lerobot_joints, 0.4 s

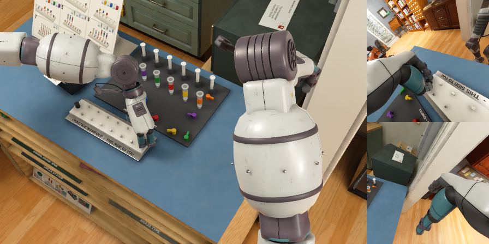R joints 114 31 -46 91 57 -110 42, 792 -154 492, 0 0 -100, 100 0 0, 119, tips 21 -14 152, 30 130 154, 6 130 155. L joints 114 57 -103 102 123 -59 -71, 638 209 52, 1 -1 -100, 20 98 -1, 6, tips 21 -43 153, 34 -70 155, 8 -68 154. Torso joints 470. Base. Camera 285 -440 1189, 36 44 -82, 76 -65 -2
{"right_j1.pos": 113.9, "right_j2.pos": 30.8, "right_j3.pos": -46.1, "right_j4.pos": 91.1, "right_j5.pos": 56.7, "right_j6.pos": -109.8, "right_j7.pos": 41.7, "right_grip.pos": 100, "right_thumb_x.pos": 21.3, "right_thumb_y.pos": -13.6, "right_thumb_z.pos": 151.9, "right_index_x.pos": 30.0, "right_index_y.pos": 129.6, "right_index_z.pos": 153.6, "right_middle_x.pos": 5.7, "right_middle_y.pos": 130.2, "right_middle_z.pos": 154.5, "left_j1.pos": 114.0, "left_j2.pos": 57.5, "left_j3.pos": -103.4, "left_j4.pos": 101.7, "left_j5.pos": 123.2, "left_j6.pos": -59.4, "left_j7.pos": -71.2, "left_grip.pos": 5, "left_thumb_x.pos": 20.8, "left_thumb_y.pos": -43.1, "left_thumb_z.pos": 152.9, "left_index_x.pos": 34.3, "left_index_y.pos": -70.0, "left_index_z.pos": 155.0, "left_middle_x.pos": 8.2, "left_middle_y.pos": -68.4, "left_middle_z.pos": 153.9, "t1.pos": 470.0, "forward.pos": 0.0, "left.pos": 0.0, "turn_left.pos": 0.0}

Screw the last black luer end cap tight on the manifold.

{"right_j1.pos": 113.8, "right_j2.pos": 30.9, "right_j3.pos": -46.0, "right_j4.pos": 91.2, "right_j5.pos": 56.8, "right_j6.pos": -109.8, "right_j7.pos": 41.7, "right_grip.pos": 100, "right_thumb_x.pos": 21.2, "right_thumb_y.pos": -13.5, "right_thumb_z.pos": 151.9, "right_index_x.pos": 30.0, "right_index_y.pos": 129.5, "right_index_z.pos": 153.6, "right_middle_x.pos": 5.7, "right_middle_y.pos": 130.2, "right_middle_z.pos": 154.5, "left_j1.pos": 113.0, "left_j2.pos": 47.0, "left_j3.pos": -101.7, "left_j4.pos": 91.9, "left_j5.pos": 125.4, "left_j6.pos": -85.3, "left_j7.pos": -104.8, "left_grip.pos": 0, "left_thumb_x.pos": 22.9, "left_thumb_y.pos": -60.3, "left_thumb_z.pos": 147.4, "left_index_x.pos": 32.0, "left_index_y.pos": -59.7, "left_index_z.pos": 151.5, "left_middle_x.pos": 8.0, "left_middle_y.pos": -62.7, "left_middle_z.pos": 151.4, "t1.pos": 470.5, "forward.pos": -0.1, "left.pos": 0.0, "turn_left.pos": 0.0}
